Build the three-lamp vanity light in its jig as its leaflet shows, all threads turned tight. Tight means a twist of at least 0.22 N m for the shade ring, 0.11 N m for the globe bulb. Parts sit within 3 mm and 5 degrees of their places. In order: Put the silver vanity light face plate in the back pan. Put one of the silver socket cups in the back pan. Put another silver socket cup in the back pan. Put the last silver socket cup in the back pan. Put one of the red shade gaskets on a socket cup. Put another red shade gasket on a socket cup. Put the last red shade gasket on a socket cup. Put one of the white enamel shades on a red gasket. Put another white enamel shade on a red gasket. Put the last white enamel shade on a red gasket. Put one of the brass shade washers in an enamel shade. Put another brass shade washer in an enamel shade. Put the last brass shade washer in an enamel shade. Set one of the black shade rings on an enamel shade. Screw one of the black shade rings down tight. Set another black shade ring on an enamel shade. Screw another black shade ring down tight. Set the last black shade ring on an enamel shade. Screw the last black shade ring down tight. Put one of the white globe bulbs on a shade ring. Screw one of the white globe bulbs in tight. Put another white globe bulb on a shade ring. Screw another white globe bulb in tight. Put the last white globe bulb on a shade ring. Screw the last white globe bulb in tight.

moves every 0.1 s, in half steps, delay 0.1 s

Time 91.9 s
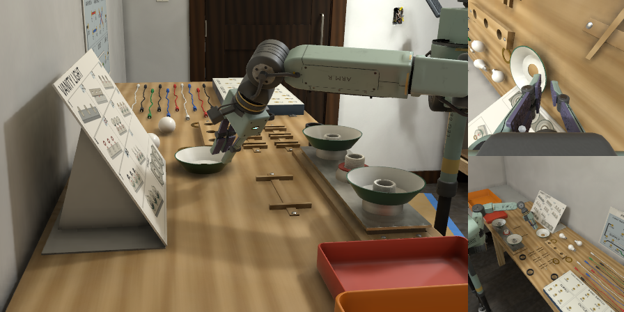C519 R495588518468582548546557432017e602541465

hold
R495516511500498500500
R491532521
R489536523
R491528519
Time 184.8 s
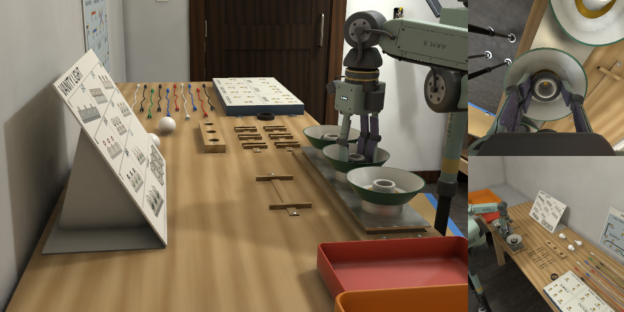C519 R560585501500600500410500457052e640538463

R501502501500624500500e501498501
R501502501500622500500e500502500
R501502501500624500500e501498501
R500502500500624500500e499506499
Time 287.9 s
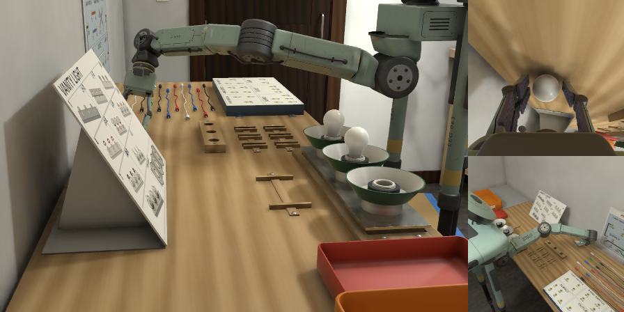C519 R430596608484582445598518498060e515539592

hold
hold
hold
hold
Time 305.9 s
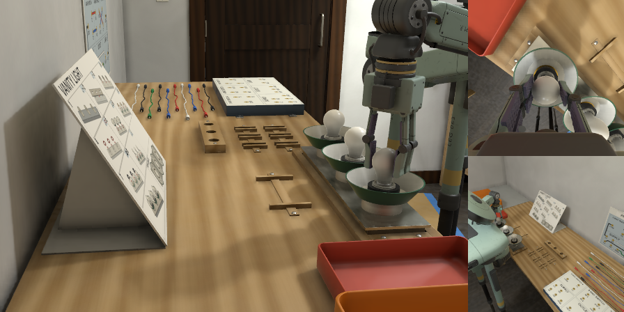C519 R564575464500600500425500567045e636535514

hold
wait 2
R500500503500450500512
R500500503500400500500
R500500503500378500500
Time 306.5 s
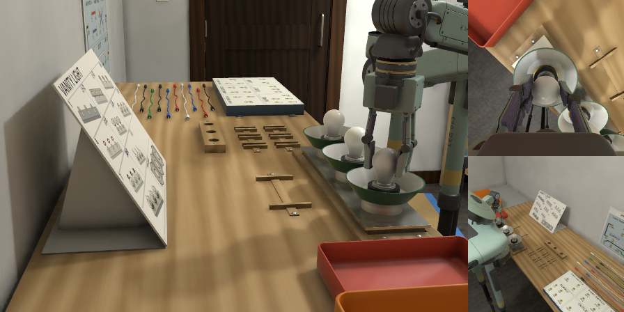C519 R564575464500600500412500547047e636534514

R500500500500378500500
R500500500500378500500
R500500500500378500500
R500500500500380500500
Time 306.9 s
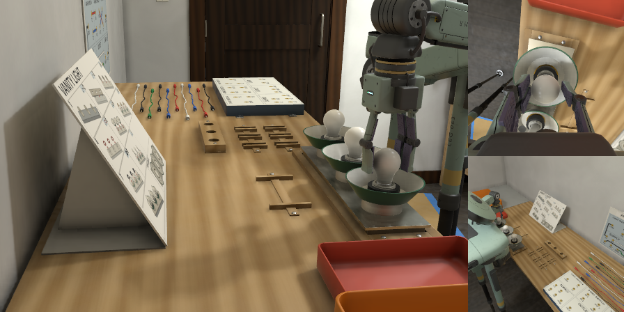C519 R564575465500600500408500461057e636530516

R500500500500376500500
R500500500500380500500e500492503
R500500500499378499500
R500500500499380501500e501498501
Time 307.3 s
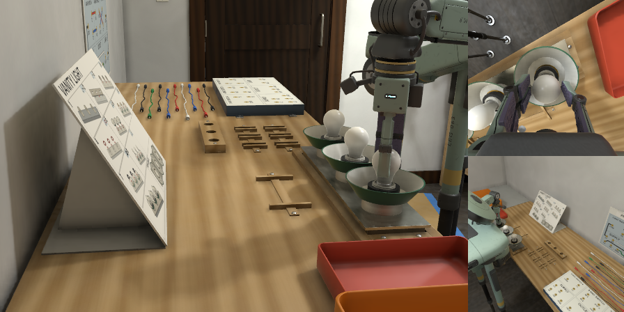C519 R564575465500600500475500403057e636526517

R500500500499380501500e501506499
R500500500500380500500
R500500500500380500500e499502499
R500500500500380500500e501504499
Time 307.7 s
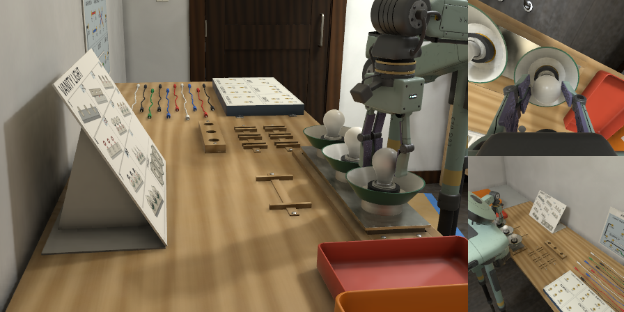C519 R564575465501600500560500420057e636526518

R500500500500378500500e500500500
R500498500499378499500e500500500
R500500500499378499500
R500502500499378501500e501504499
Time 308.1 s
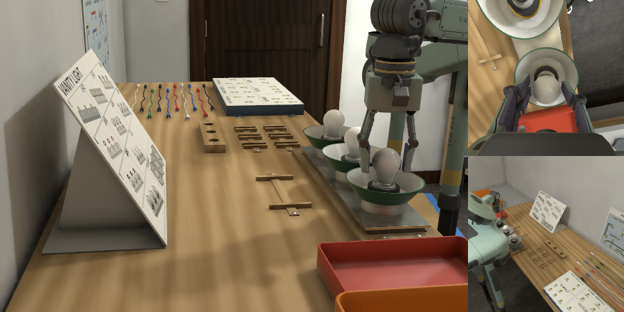C519 R564575465501600500600499497057e636526517

R500500500499378501500e501504499
R500500500500378500500e500500500
R500500500500378500500e500504497
R500500500500380500500
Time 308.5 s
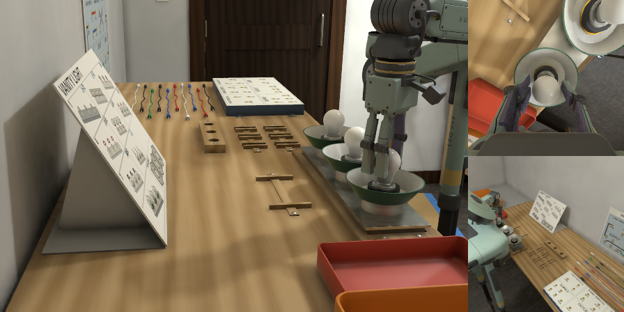C519 R564575465501600500565500576057e636526517

R500500500500396500485e499498501
R500500500500480500500
R500502500500568500500
R500500500500612500500
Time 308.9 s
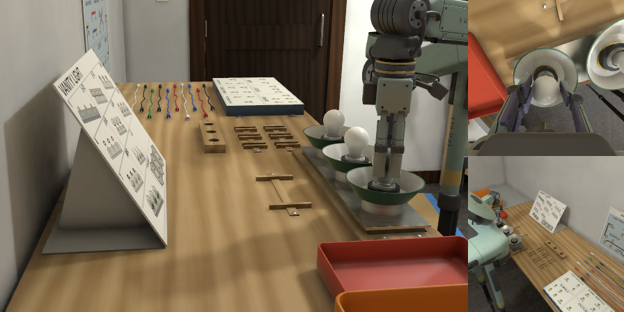C519 R564575465500600500529500596047e636527517

R500500500500624500500
R500500500500624500500e500528489
R500500500500620500495
R499500499500620500500
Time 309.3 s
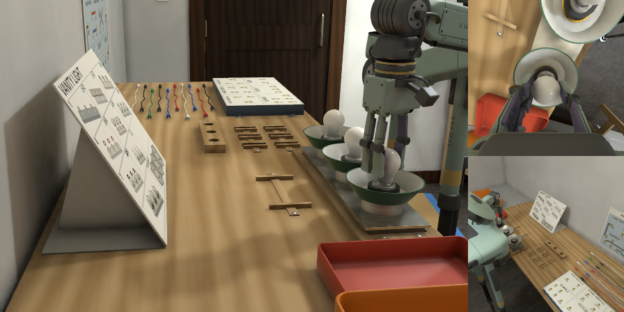C519 R564575465500600500593500537046e636532515

R497500500501622499500
R497500500501624499500e497496500
R497500500501622499500
R497500500500620500500
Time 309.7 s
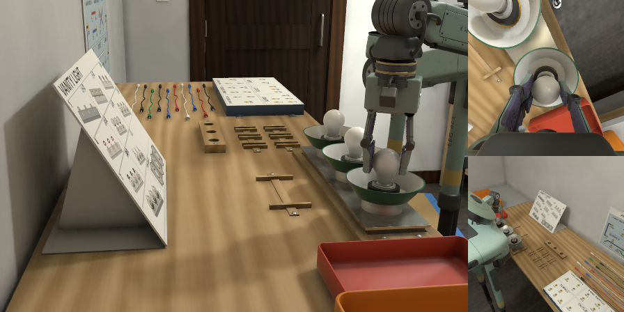C519 R564575465500600500587500451045e636535514

R497500500500624500500e499494501
R497500500500622500500
R497500500500624500500
R497500500501624499500e497498500
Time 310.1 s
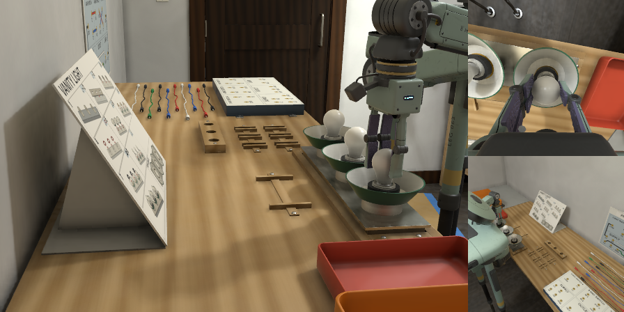C519 R564576464500600500516500401045e636535515

R496500502500622500500e499484504
R496500502500622500500
R496500502501622499500
R497500503501624499500e496496499
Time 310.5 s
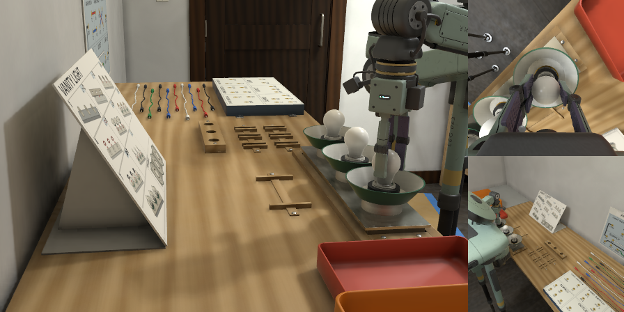C519 R564576464501600499433500426045e636534515

R497500503503622500500e500490503
R497500503503620500500
R497500503501624499500
R497500503501622499500
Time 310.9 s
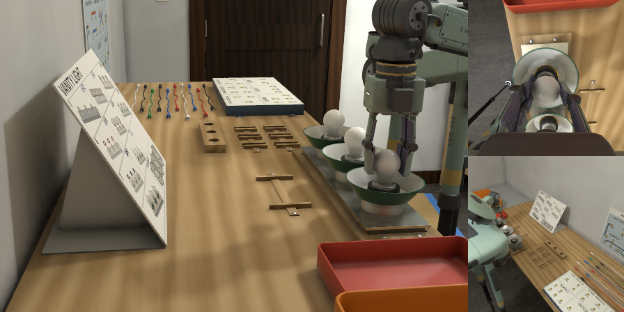C519 R564576464500600500400500506045e636535514

R497500503501616499500
R500500503501572499500
hold
hold
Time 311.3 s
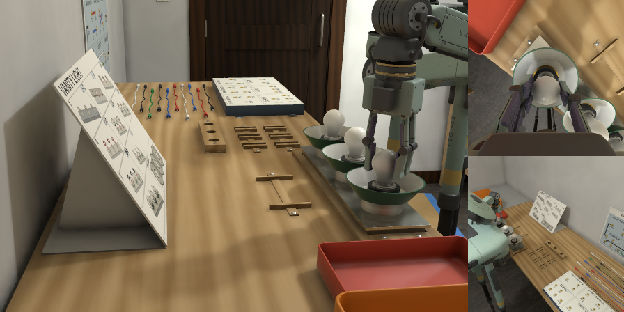C519 R564576464500600500425500566045e636539513

hold
R500500503500510500500
R500500503500518500500
R500500503499522499500
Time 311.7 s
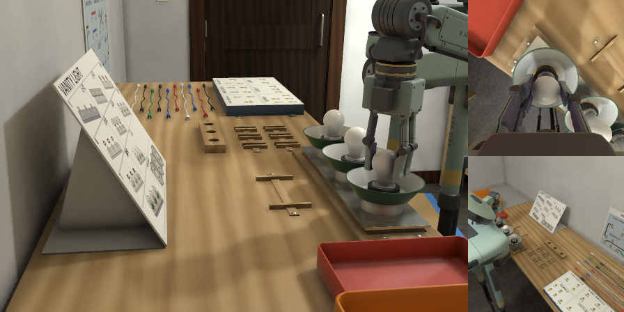C519 R564576464500600500428500569045e636539513

R500500503500522500500
R499500501500514500500
hold
hold
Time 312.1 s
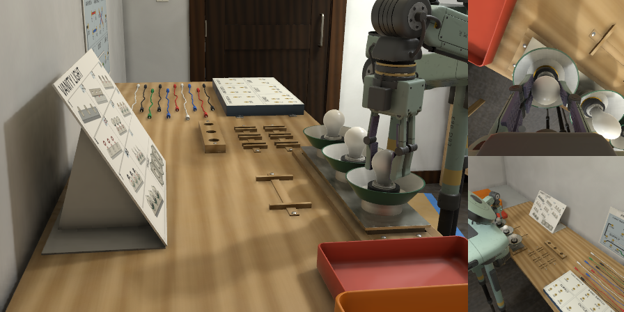C519 R564576464500600500437500577045e636539513

R500500503500456500512
R500500503500410500500
R499500501500386500500e500452514
R500500500500382500500
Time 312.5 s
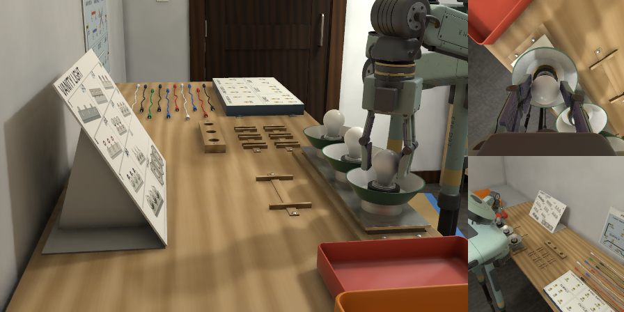C519 R563576465500600500410500544056e636538513

R503498500500384500500
R501500499500402500485
R500500500500476500500
R499500501500556500500
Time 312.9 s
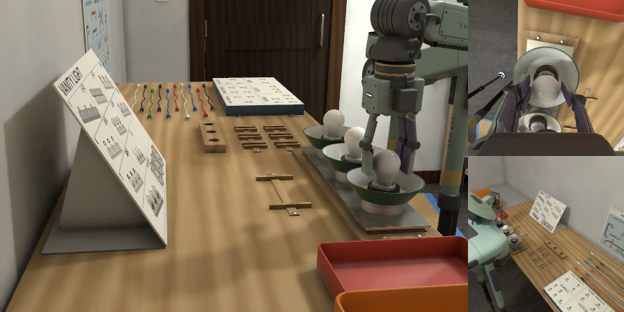C519 R564576465501600500404501472055e636530516

R500500500500578500500
R499500499500564500500
R499500499500548500500e499502499
R499500501500538500494
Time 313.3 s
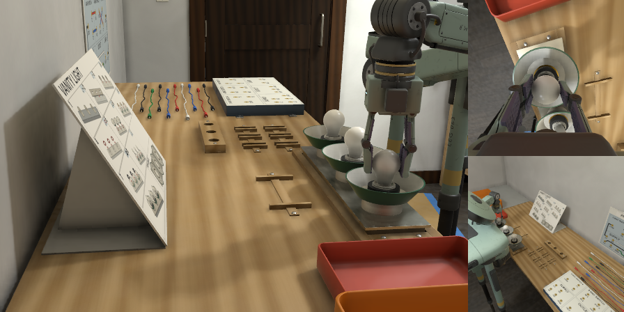C519 R564576464501600500402501520046e636533515

R499500501500522500500
hold
hold
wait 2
R497500500500504500515
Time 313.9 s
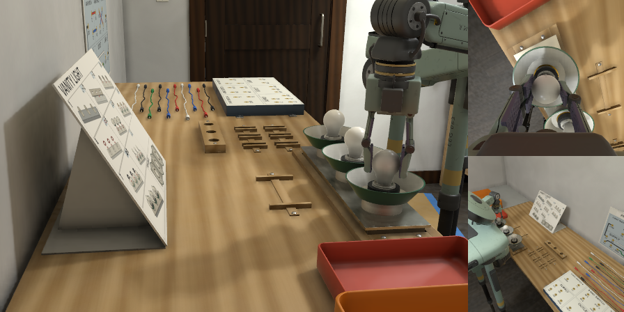C519 R564576465501600500405501531045e636533515

hold
hold
hold
hold
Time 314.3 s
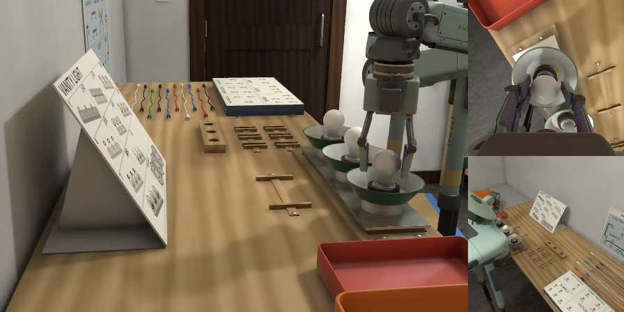C519 R563576465501600500406501533060e636533515

hold
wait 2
R500476500
R500452503500500500540
R496430513500500500540
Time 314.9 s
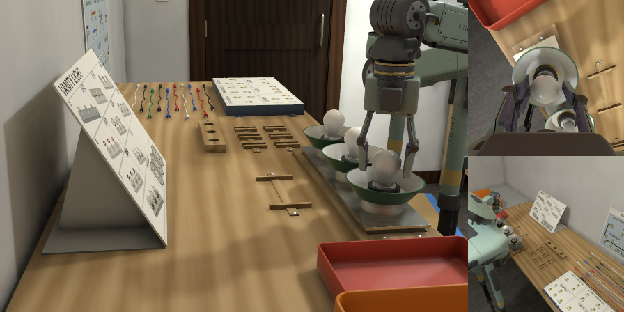C519 R564574465501600500406501533060e636532515

R494424527500498500540
R488428547500498500540
R487440560500500500540e503478511
R487458551500500500540e503490506
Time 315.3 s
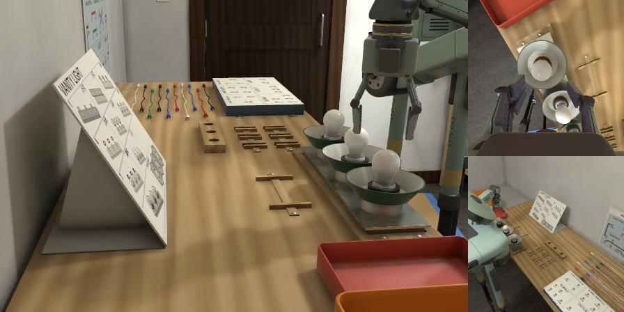C519 R562559471501600500405501532079e634524518

R490472537501500501533e499500499
R495486520e498506496
hold
hold
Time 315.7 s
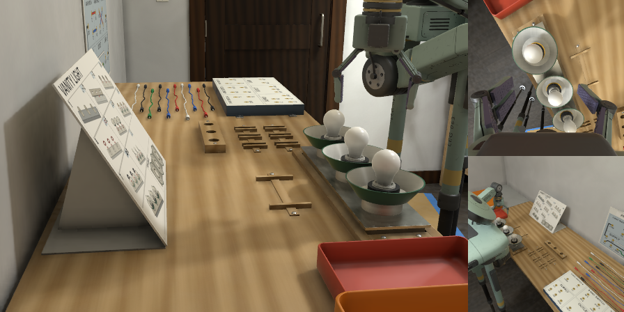C519 R560552479500600499405500532113e635524518

R500500500
hold
hold
hold
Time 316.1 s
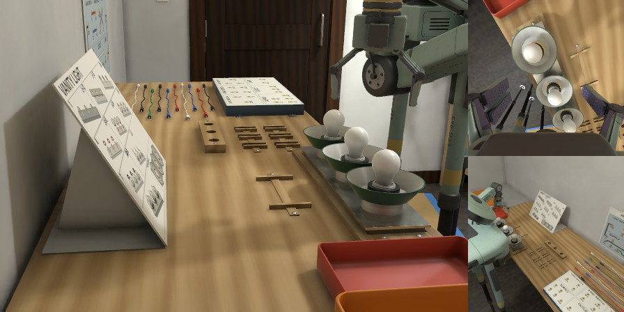C519 R560552479500600500405500532120e635524518

hold
hold
hold
hold
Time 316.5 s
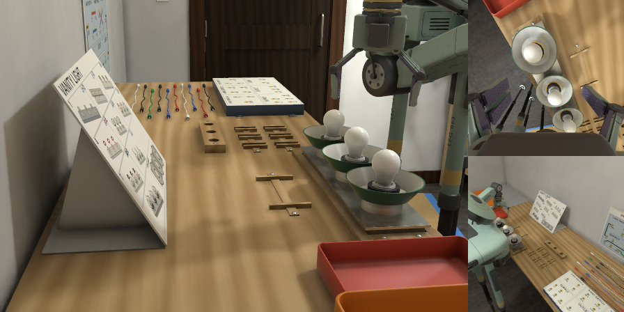C519 R560552479500600500405500532120e635524518

done
